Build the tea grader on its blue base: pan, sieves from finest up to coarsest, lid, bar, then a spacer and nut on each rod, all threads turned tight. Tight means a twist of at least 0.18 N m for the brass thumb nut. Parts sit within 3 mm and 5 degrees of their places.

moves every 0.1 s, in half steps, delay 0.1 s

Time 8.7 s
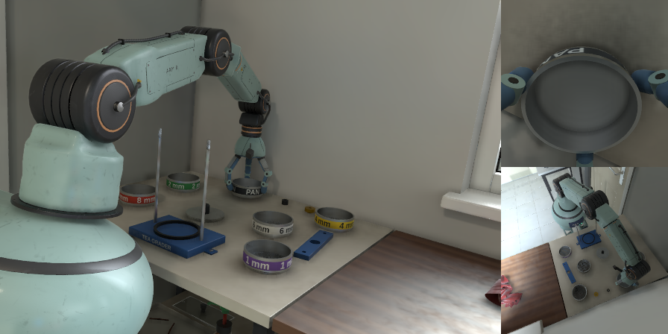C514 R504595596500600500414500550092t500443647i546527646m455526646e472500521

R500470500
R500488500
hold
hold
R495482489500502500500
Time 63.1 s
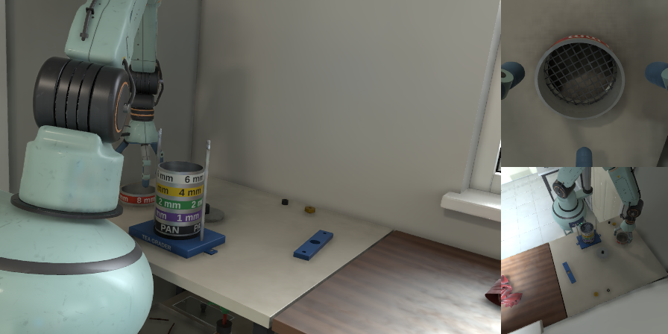C514 R433587558500600500458500591116t500434647i557533646m443533647e440457503

hold
R500510493
R502524487
R503540490
R502546497
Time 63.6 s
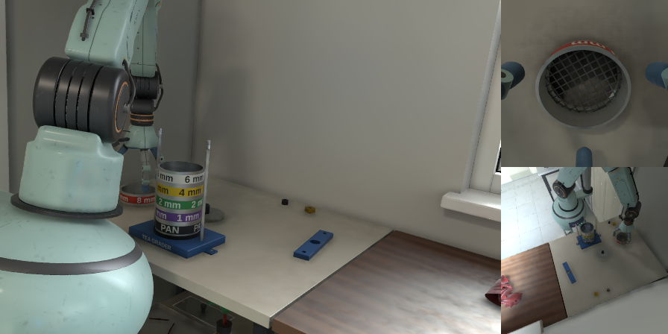C514 R433592556500600500458500591116t500434647i557533646m443533647e440459505

R500540500
R499526502
R500514500
hold
hold
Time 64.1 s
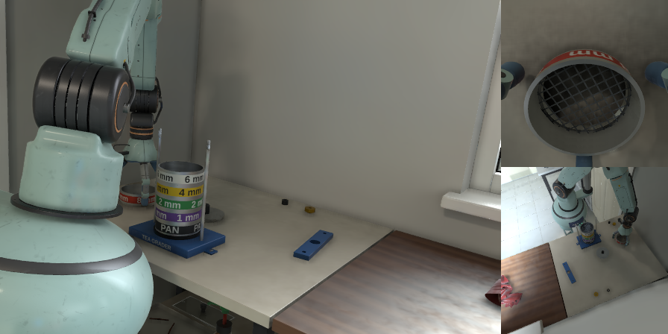C514 R433598556500600500458500591116t500434647i557533646m443533647e440463509

hold
Rt500505500i495497500m504498500
hold
Ri495497500
Rt500502500i495497500m504498500
Ri495497500m504498500
Rt500502500i495497500m504498500
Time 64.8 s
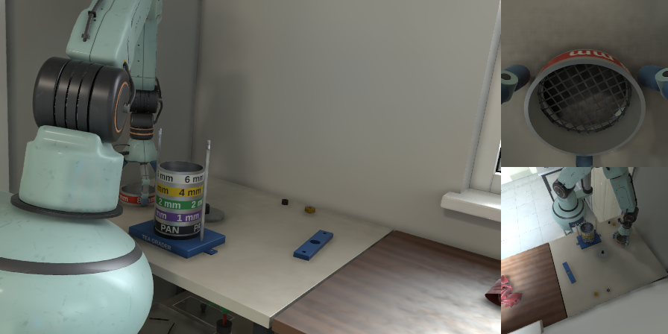C514 R433598556500600500458500591103t500439647i550529646m448530647e440463509

Rt500503500i495497500m504498500
Rt500504500i495497500m504498500
Rt500504500i495497500m504498500
Rt500504500i500500501m500501500
Rt500502500i495497500m505497500
Rt500508500i487492499m513493499
Rt500514500i479488497m520488498
